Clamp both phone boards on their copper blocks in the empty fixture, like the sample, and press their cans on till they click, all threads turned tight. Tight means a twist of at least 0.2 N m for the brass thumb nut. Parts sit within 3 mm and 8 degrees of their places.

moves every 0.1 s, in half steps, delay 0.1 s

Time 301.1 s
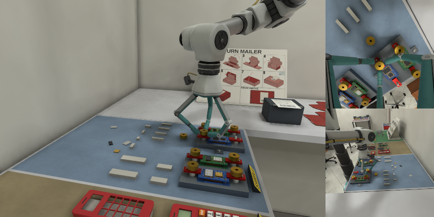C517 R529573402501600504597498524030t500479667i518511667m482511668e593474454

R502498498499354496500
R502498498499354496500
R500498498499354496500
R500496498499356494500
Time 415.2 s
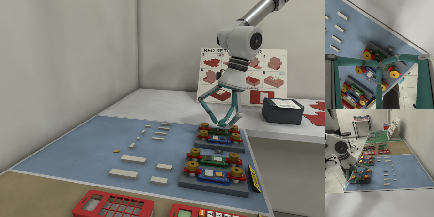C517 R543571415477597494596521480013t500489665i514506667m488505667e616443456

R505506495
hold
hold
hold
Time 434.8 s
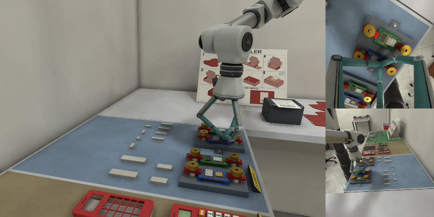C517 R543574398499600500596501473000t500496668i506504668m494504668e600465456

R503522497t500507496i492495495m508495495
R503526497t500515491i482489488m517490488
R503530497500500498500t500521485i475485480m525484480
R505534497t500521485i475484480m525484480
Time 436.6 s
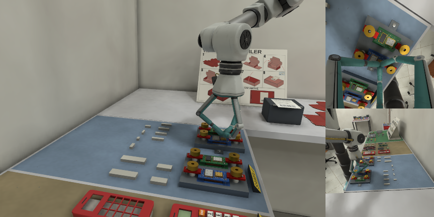C517 R543571399500600500596500473005t500491669i508505668m493504669e601464456

R516376515t500481509
R521376522t500491504i507504503
R522382526
R522392526
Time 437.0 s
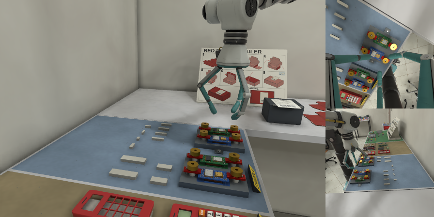C517 R545551401500600500596500473059t500464683i531518683m469518684e608452457

R519416518
R511448512e543462492
R507476503
hold
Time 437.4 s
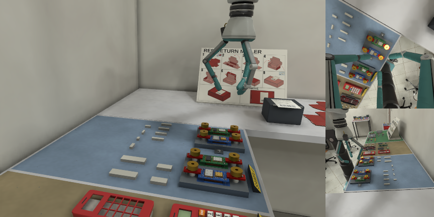C517 R548536405500600500596500473059t500464683i531518683m469518684e617441456

R502498498
hold
hold
hold
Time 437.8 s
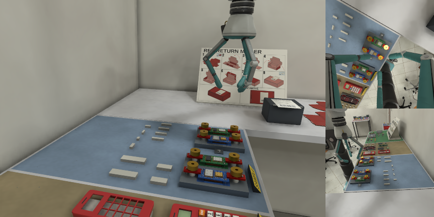C517 R548535405500600500596500473059t500464683i531518683m469518684e617441456

hold
hold
hold
hold
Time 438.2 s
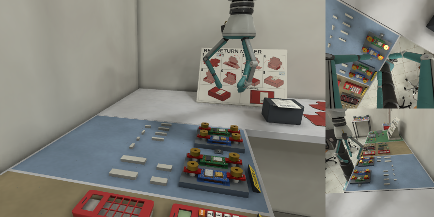C517 R548535405500600500596500473059t500464683i531518683m469518684e617441456

hold
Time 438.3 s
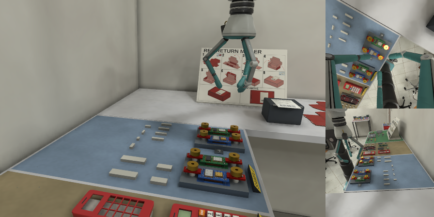C517 R548535405500600500596500473059t500464683i531518683m469518684e617441456

hold
hold
hold
hold
hold
hold
hold
hold
hold
hold
hold
hold
hold
hold
R502498498
done
